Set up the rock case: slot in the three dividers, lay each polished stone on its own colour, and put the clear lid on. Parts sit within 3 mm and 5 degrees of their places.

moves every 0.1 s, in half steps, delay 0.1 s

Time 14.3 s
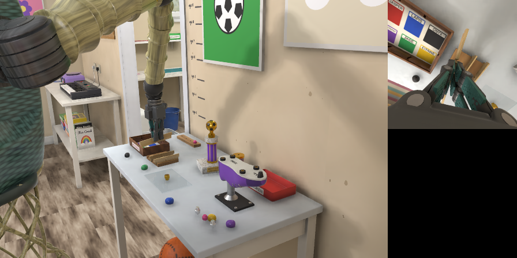C517 R453621623500600500572500430003e470472542

R485470522500464500500
R483480527500464500500
R480490530500462500500
R479498533500462500500
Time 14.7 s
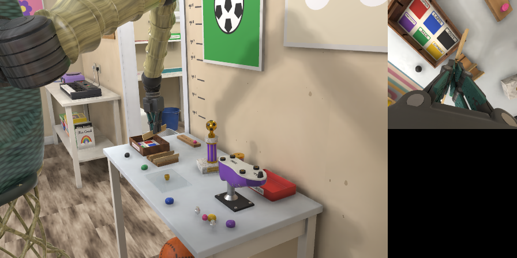C517 R450614628500600500589500454003e473473541

R478502535500462500500
R477510534502462499500
R479514533502462499500
R478516531500464500500e484560524
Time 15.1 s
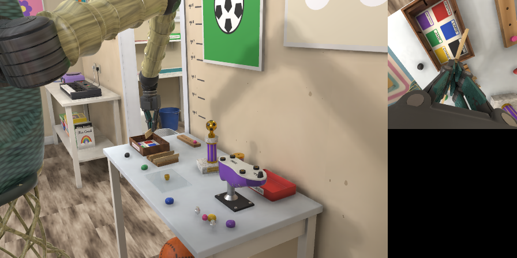C517 R446615636500600500598500482003e473480544

R481518532500464500500
R478520531502462499500
R480522530502462499500
R480522530502462499500
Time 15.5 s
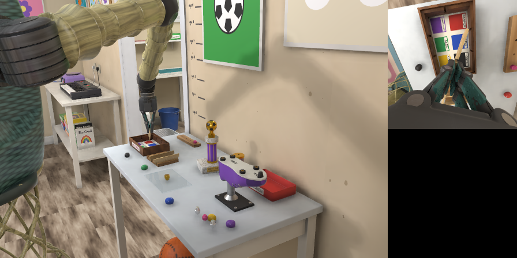C517 R442619643500600500599500511003e470489548

R481524528500464500500
R482522525500468500500
R485520522502474499500
R485520522502482499500
